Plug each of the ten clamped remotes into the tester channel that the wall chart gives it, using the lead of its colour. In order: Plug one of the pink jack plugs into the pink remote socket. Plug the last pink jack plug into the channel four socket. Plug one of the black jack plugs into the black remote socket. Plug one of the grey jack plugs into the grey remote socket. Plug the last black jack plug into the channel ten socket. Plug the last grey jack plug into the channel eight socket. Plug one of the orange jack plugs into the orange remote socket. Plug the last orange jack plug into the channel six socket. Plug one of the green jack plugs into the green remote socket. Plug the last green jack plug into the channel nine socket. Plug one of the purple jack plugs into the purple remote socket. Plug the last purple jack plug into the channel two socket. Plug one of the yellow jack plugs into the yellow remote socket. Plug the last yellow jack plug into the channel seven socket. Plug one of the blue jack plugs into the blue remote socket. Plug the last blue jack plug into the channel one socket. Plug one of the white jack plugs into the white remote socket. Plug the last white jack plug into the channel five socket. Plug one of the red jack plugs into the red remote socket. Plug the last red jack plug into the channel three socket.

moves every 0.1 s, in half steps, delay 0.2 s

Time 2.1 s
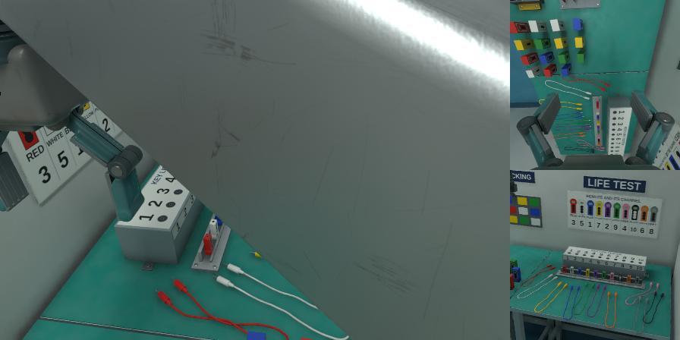C532 R462544305500600500401500516096e480495290

hold
B502500500
B506500500
B513500500
B521500500
B528500500
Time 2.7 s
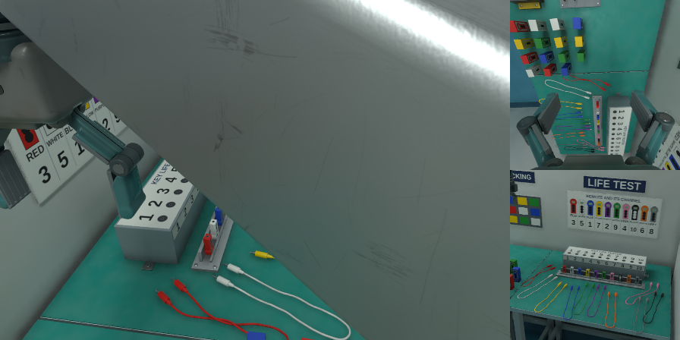C532 R462544306500600500401500516096e480495290

B534500500
B540500500
B546500500
B552500500
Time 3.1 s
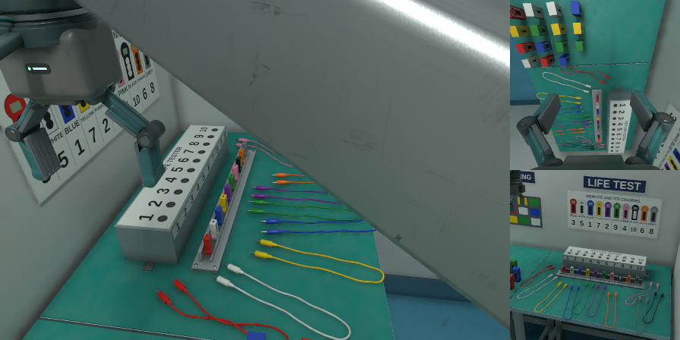C532 R464544318500600500401500516096e482495301

B557500500
B561500500
B565500500
B568500500
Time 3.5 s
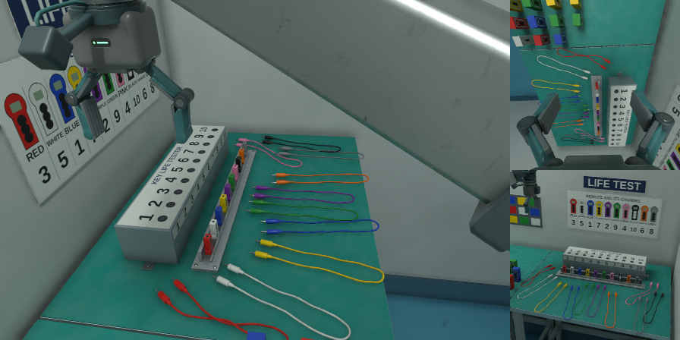C532 R467544340500600500401500516096e485495322

B571500500
B573500500
B575500500
B576500500
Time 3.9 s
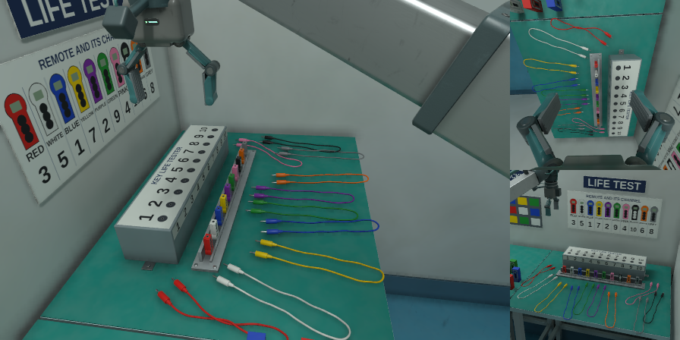C532 R472544368500600500401500516096e490495349

B577500500
B577501500
B576501500
B573500500
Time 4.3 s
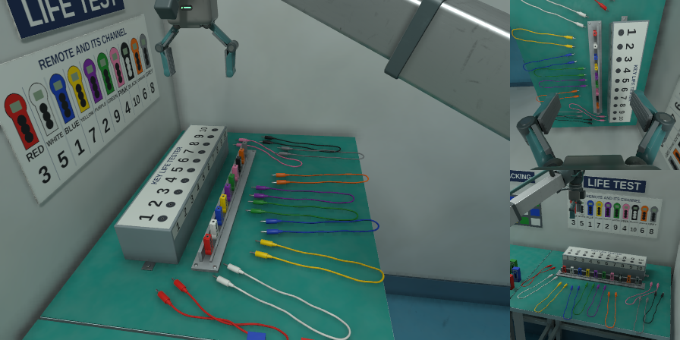C532 R477544399500600500401500516096e495495380

B571499500
B568500500
B566501500
B562500500
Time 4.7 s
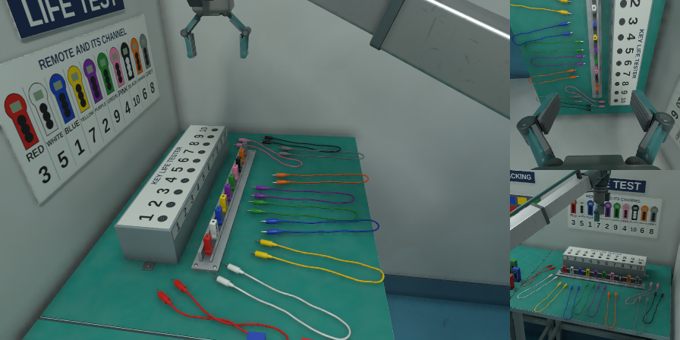C532 R482544429500600500401500516096e500495411

B557499500
B551500500
B546501500
B541500500
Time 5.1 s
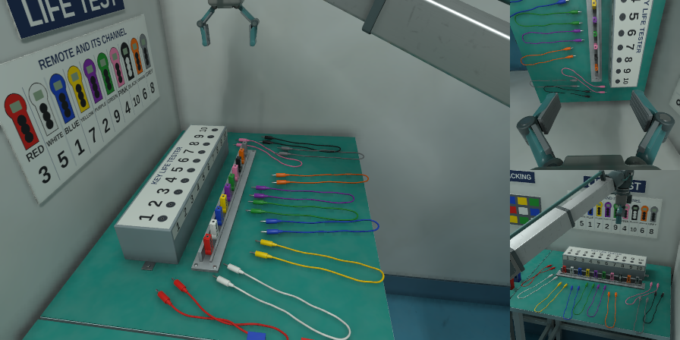C532 R487544454500600500401500516096e504495436

B535500500
B528500500
B521500500
B514500500
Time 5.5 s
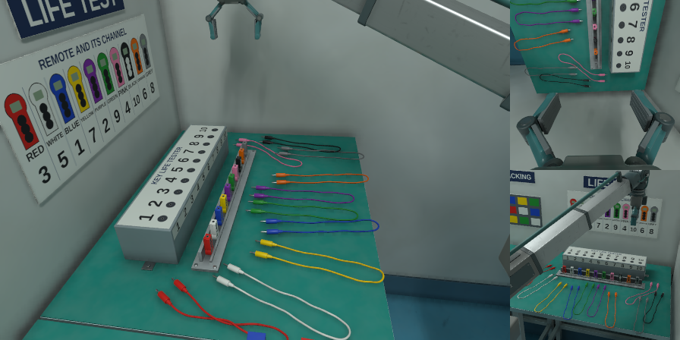C532 R489544470500600500401500516096e506495454

B507500500
hold
hold
E503502
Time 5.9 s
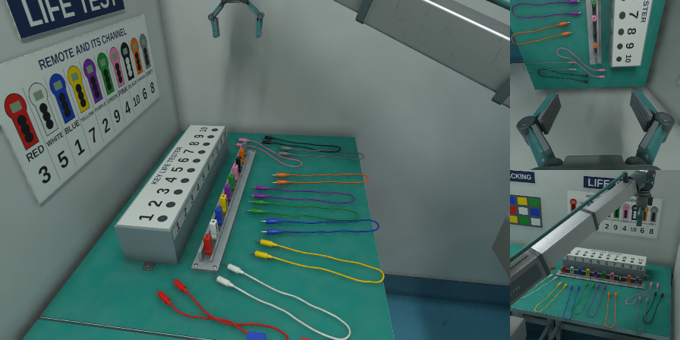C532 R490544475500600500401500516096e508495460

E521510
E551525
E585542
E610555
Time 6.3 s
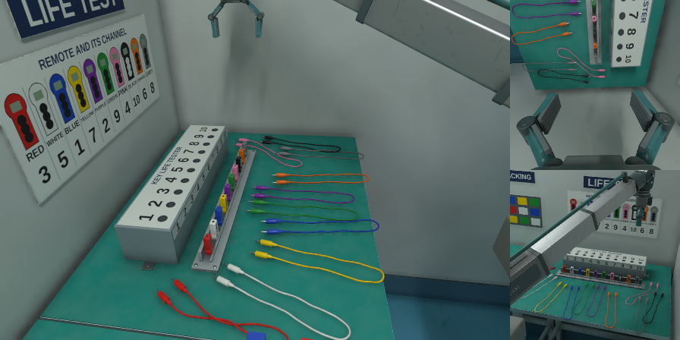C532 R490544475500600500401500516096e508495460

E617559
E605553
E575538
hold
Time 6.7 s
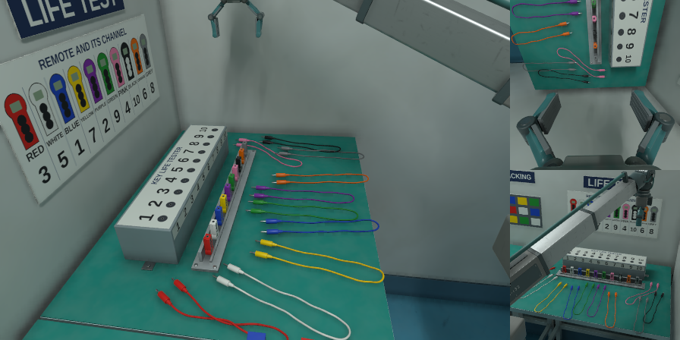C532 R490544475500600500401500516096e508495460

hold
hold
hold
hold
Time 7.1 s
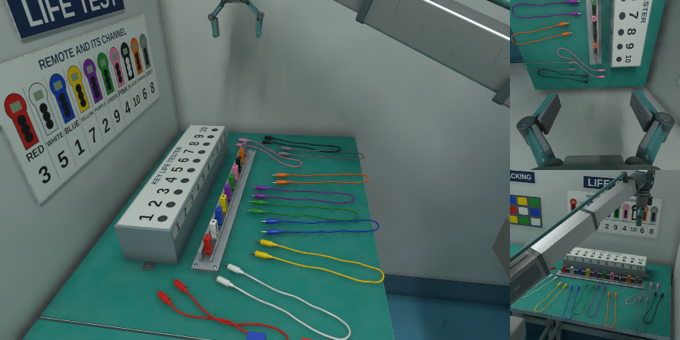C532 R490544475500600500401500516096e508495460

hold
R501502502500502500460
R505518506496508501460
R509536515490516503460
R517560525482530503460
R524578534475542507460
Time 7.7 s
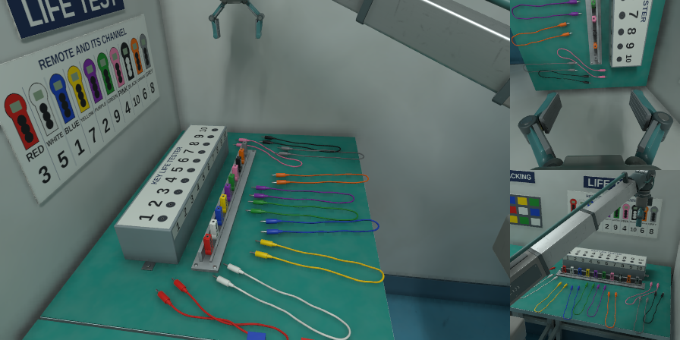C532 R490545475500600499402500518090e508496460

R529594541467558513460
R533606545462572519461
R536612546460582526500
R537614545460586533500
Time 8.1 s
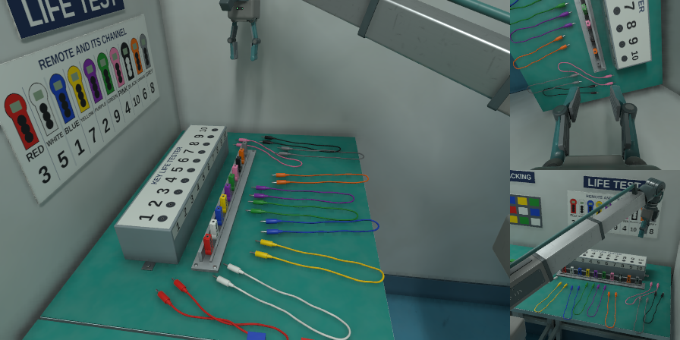C532 R494558481493599485409500542036e513507471

R538612542462588539500
R538610539468588543500
R537612537473588546500
R537614535480588549500
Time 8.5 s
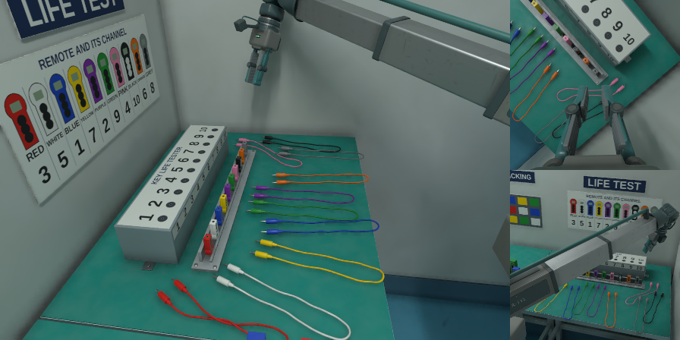C532 R499577488465590474440500580019e532527483

R536616533488586550500
R535614531494580548500
R529606528499568541500
R526594523502556532500
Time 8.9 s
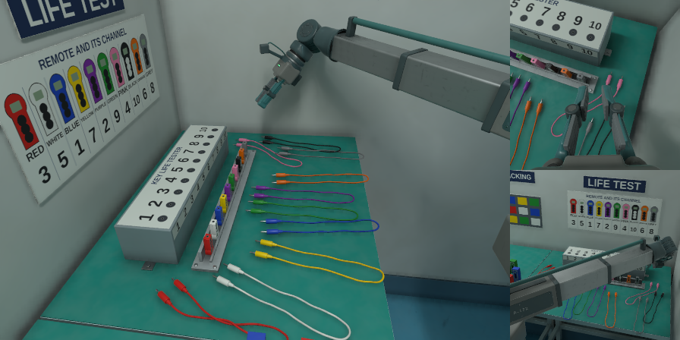C532 R505596494432573490486500599019e555553481

R519576518503540523500
R511556511504526515500
R508534507502514509500
R502516503
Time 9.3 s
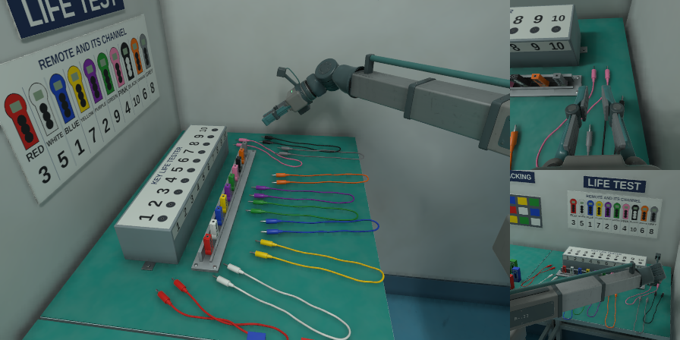C532 R509611498420559513516501599019e568574470

hold
hold
hold
R477504500
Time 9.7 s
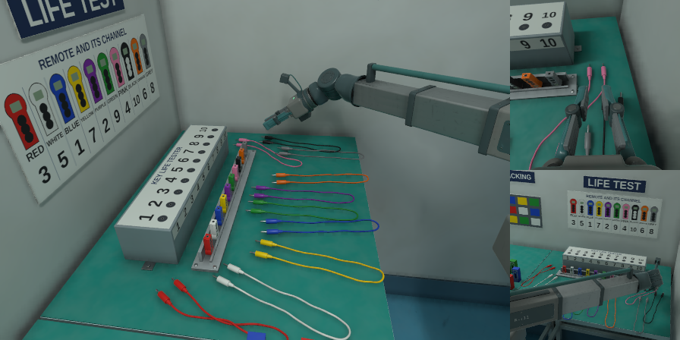C532 R510614499419557516520501598019e570580468

R453508501
R424516503502498499500
R410524504
R407540504
R414552503
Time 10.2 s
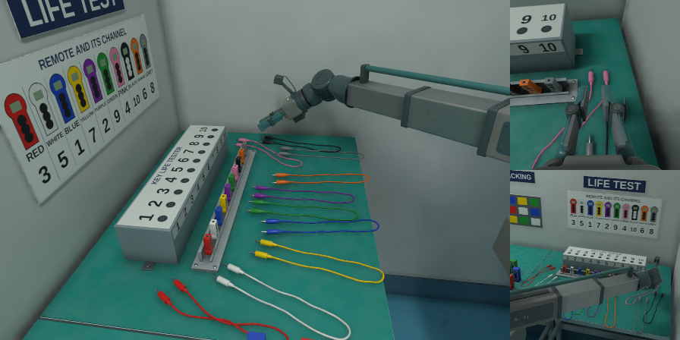C532 R504615499420557516520500598019e564581469

R440562504
R466560501
R487552500
R496538498
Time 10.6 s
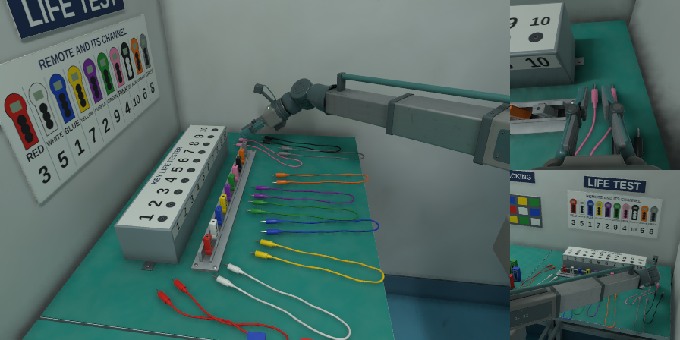C532 R490622499420557516519500598019e551587471

R499526498
R500512500
hold
hold
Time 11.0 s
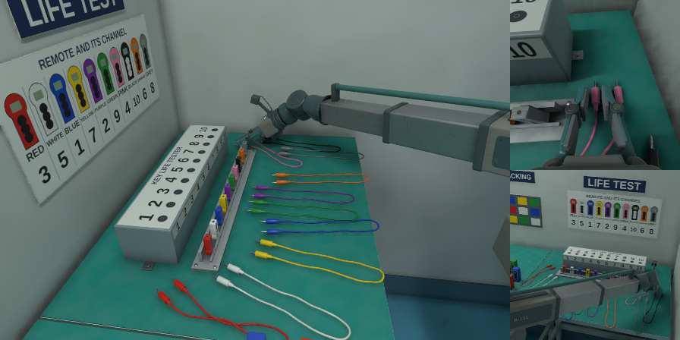C532 R488630499420557516520500598019e549594471

hold
hold
R500500500500498500480
hold
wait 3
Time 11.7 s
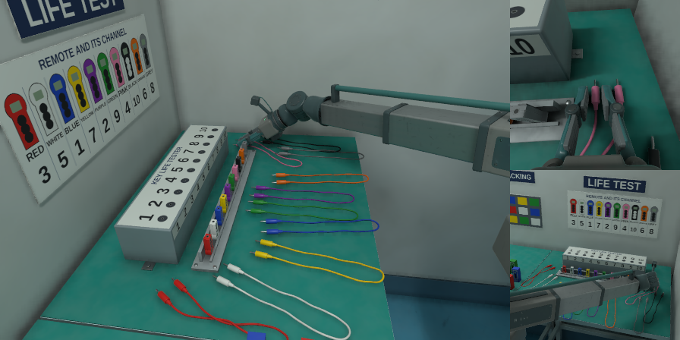C532 R488630499420557516519500598019e549594471

hold
hold
hold
R502486499499500496500
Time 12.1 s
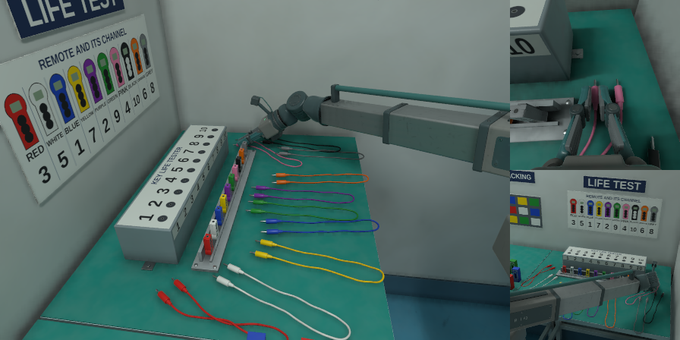C532 R488630499420557515519500598010e549594471

R499464496498500491500
R497436487496500478500
R493412475492500461500
R492398463491494439500
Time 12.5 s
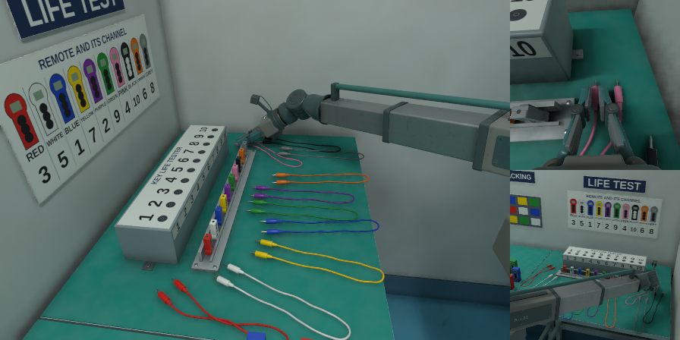C532 R488629499421559515519500598010e549592471

R490392455489484420500
R490400445492472408500
R488416436495458402500
R484436427500448402500
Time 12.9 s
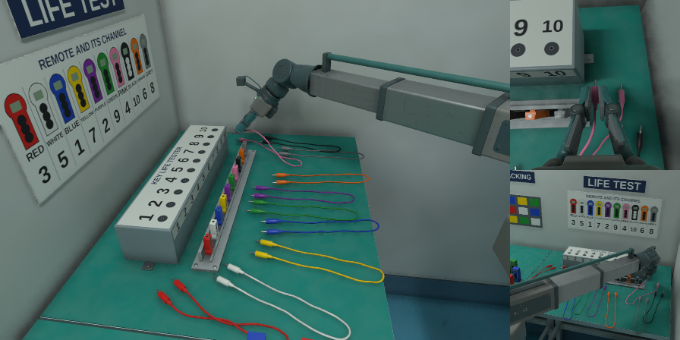C532 R487613494440579510515499599010e537568470

R481452421506440404500
R480468412514434408500
R481480404521430413500
R483488394529426419500
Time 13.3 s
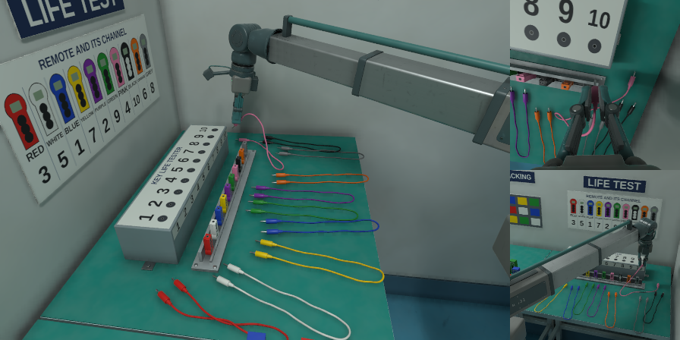C532 R484601483489599500488498599010e509547466

R487496386536422426500
R496504377537418441500
R503510371532418460500
R510524386520426477500
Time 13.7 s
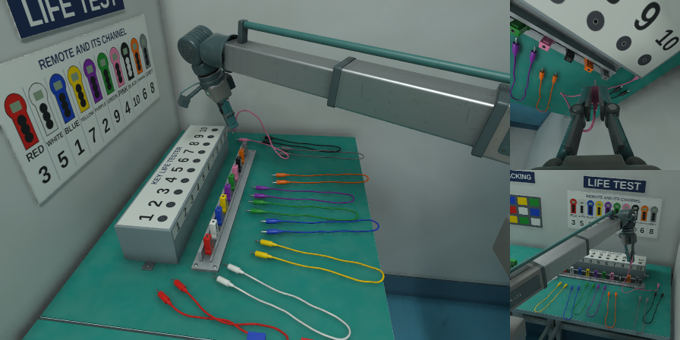C532 R482599466531593520449499586010e485548442

R511542410510440490500
R509556443502460496500
R504558469500478500500
R502544486
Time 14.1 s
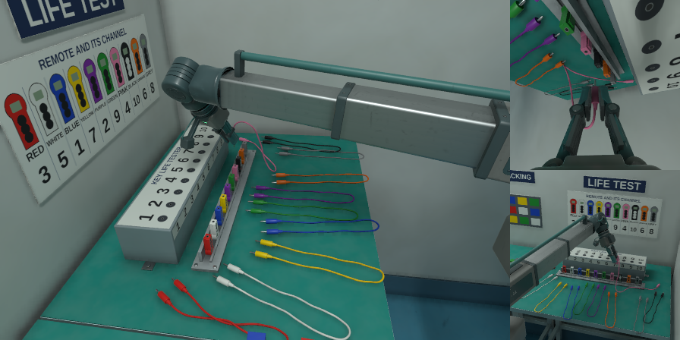C532 R483602447533582548417500556010e487557410

hold
hold
hold
hold
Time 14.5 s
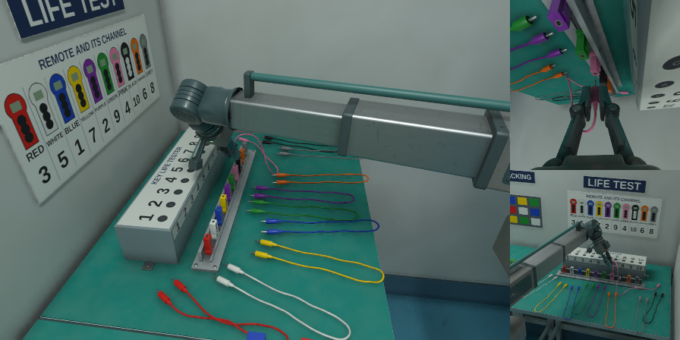C532 R483610443528582551412500548010e490564405

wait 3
R500500503
hold
hold
R500500500
hold
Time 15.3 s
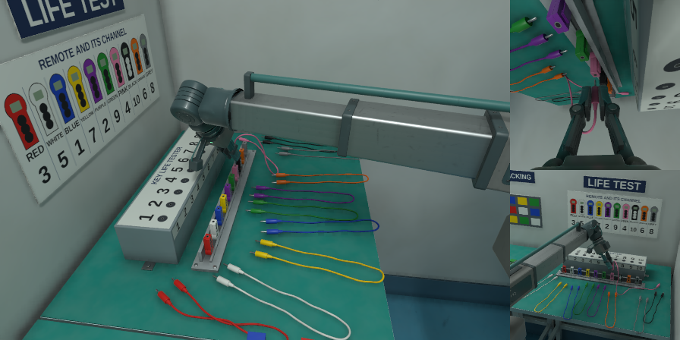C532 R483610443528582550412500548010e490564405

hold
R500502500
R499506498
R498510497
R498512497
R499512498
R500514500
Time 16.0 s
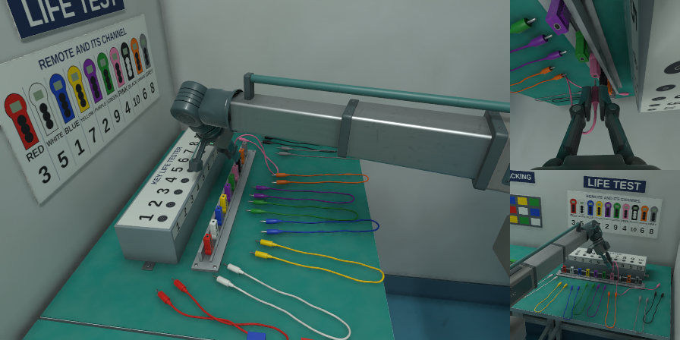C532 R483611443528582550412500548010e490565405

R500514500
R500514500
R500514500
R500518500
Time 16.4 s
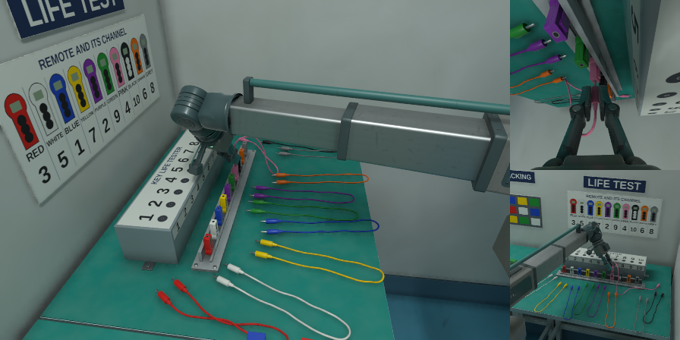C532 R483613443528582551412500548010e490567405

R500520500
R500520500
R500524500
R500526500
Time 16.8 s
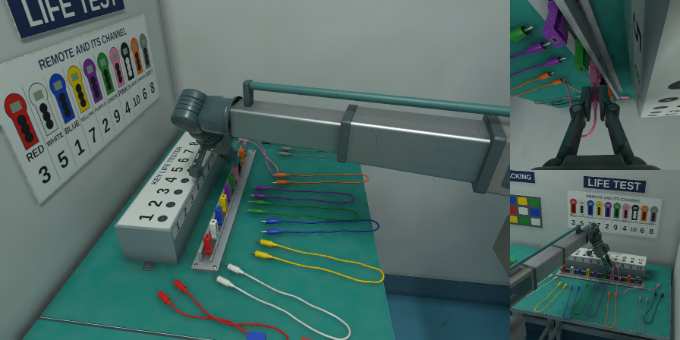C532 R483614443528581551412500548010e490568404

R501528502
hold
hold
R501510502
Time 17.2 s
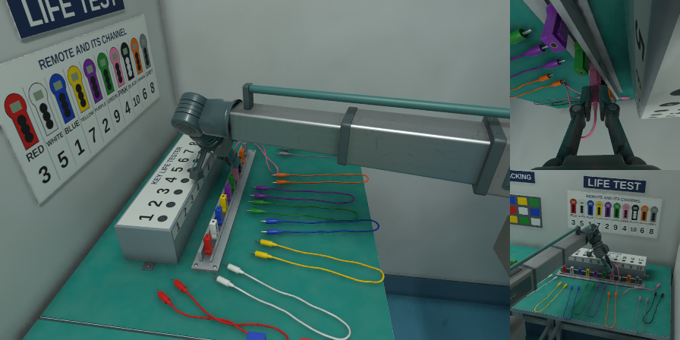C532 R483616443528581552412500548010e490570404

R501502502496500501510
R501500502
hold
hold
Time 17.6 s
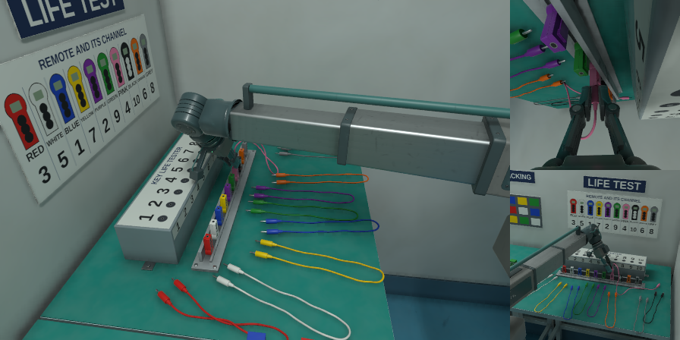C532 R483615443528581551412500548010e490569404

hold
hold
R499496498
R494478489
R488454481498502501500
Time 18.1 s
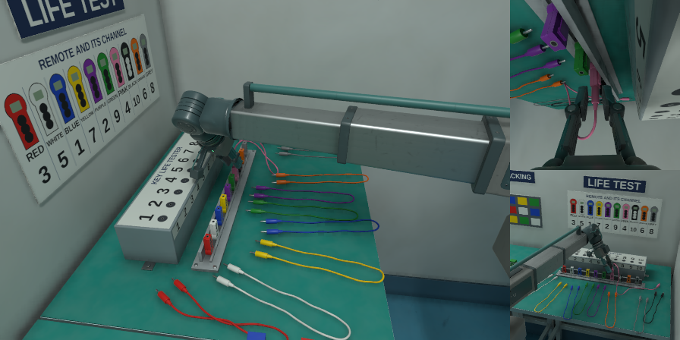C532 R483616443528582550412500548020e490569405

R488428491489514506500
R494416515477528516500
R507426555462548527500
R520448591454560538500
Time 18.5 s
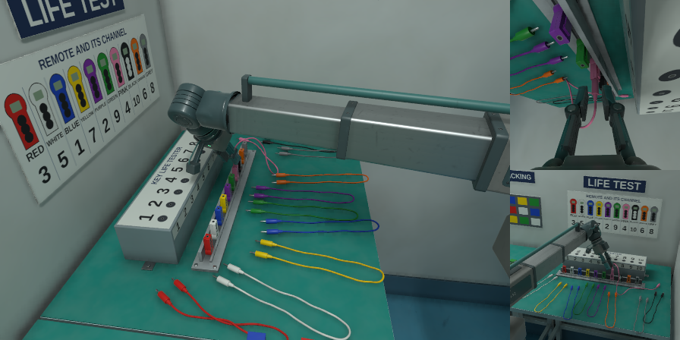C532 R482610441528583549413500550020e489563404

R530472611450570549500
R534490615450574556500
R535500610457576562500
R534506605463576567500
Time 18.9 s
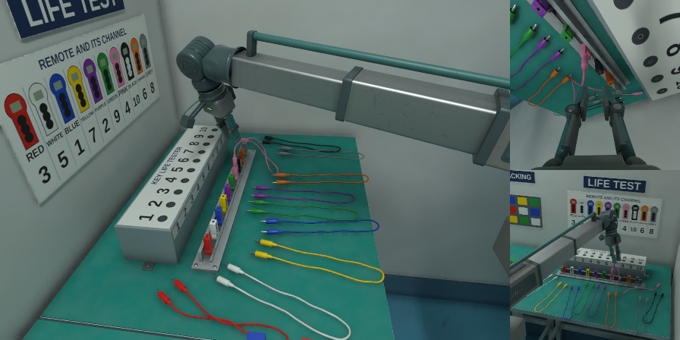C532 R484600453521596520432500573020e493548429

R535512600472576572500
R536516599479578574500
R536522596489578577500
R535528594496578576500
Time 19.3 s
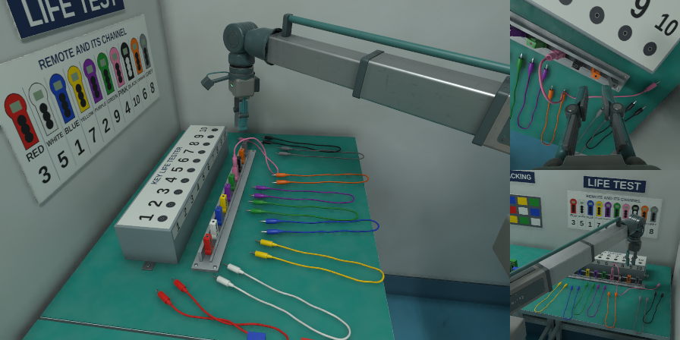C532 R489600471488599495470501595020e515547457

R535538594508576575500
R532544594514574570500
R529550584518564562500
R524552573519554551500
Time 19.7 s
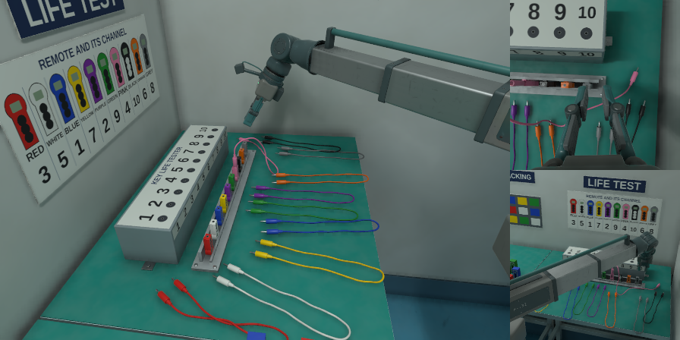C532 R495604487447585506513502599020e542558465

R519548556517540535500
R512540539514528522500
R506528521510514513500
hold
